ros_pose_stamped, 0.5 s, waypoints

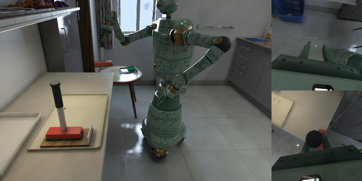R 581 -102 1141, 49 23 -84, 43 -90 1, 29. L 275 435 831, 54 -19 -82, -35 -94 -1, 40. Base. Camera 704 1350 1427, -25 -86 -45, -96 26 3
right_pose: {position: {x: 0.5814, y: -0.1019, z: 1.1409}, orientation: {x: -0.935, y: -0.214, z: -0.277, w: 0.061}}
right_gripper: {position: 0.0290}
left_pose: {position: {x: 0.2752, y: 0.4350, z: 0.8310}, orientation: {x: 0.939, y: -0.171, z: 0.296, w: 0.049}}
left_gripper: {position: 0.0399}
base: {forward: 0.0000, left: 0.0000, turn_left: 0.000}

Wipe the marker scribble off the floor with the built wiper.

right_pose: {position: {x: 0.5824, y: -0.0982, z: 1.1424}, orientation: {x: -0.935, y: -0.214, z: -0.277, w: 0.060}}
right_gripper: {position: 0.0000}
left_pose: {position: {x: 0.2760, y: 0.4374, z: 0.8293}, orientation: {x: 0.939, y: -0.170, z: 0.296, w: 0.051}}
base: {forward: 0.0419, left: 0.0786, turn_left: 0.088}
